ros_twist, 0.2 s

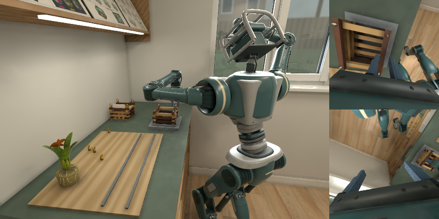R 303 -182 457, 0 0 -100, 0 100 0, 110. L 475 161 151, 1 1 -100, -62 -78 -1, 28. Base. Camera -585 764 550, 85 -41 -34, -44 -90 -2

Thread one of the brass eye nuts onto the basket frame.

right_twist: {linear: {x: 0.000, y: 0.000, z: 0.000}, angular: {x: 0.00, y: 0.00, z: 0.00}}
right_gripper: {position: 0.110}
left_twist: {linear: {x: 0.000, y: 0.000, z: 0.000}, angular: {x: 0.00, y: 0.00, z: 0.00}}
left_gripper: {position: 0.028}
cmd_vel: {linear: {x: -0.047, y: 0.040}, angular: {z: -0.34}}
